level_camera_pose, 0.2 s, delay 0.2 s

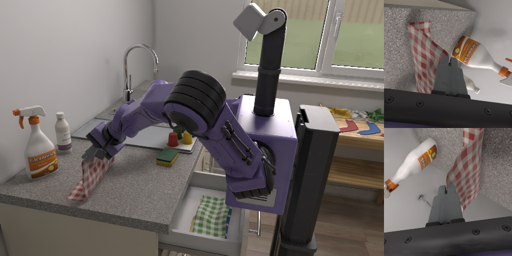R -256 478 1026, -72 60 -34, 68 72 -16, 2. L -300 476 826, -68 69 25, -68 -72 16, 2. Base. Camera 1555, 2 41 91, 100 -4 0
R436619507428560466568572484002 L425619456432569525432428516002 B500500500

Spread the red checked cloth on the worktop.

R445629504428563470569571484000 L434628454433570525431429516000
